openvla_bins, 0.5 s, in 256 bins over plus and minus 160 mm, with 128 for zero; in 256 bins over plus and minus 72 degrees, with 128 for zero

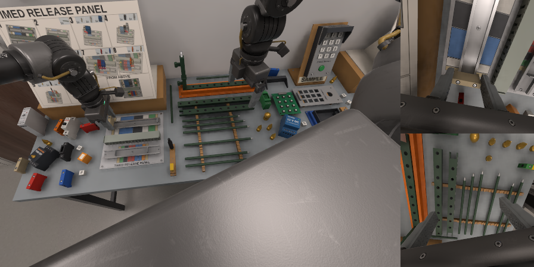R 133 -138 558, 0 49 87, 44 78 -43, 110. L -342 -47 663, 0 48 88, 11 87 -48, 47. Base. Camera 1391, 0 -48 -88

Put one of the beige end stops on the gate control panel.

128 128 128 128 128 128 255 128 129 130 128 128 129 78 128 128 128
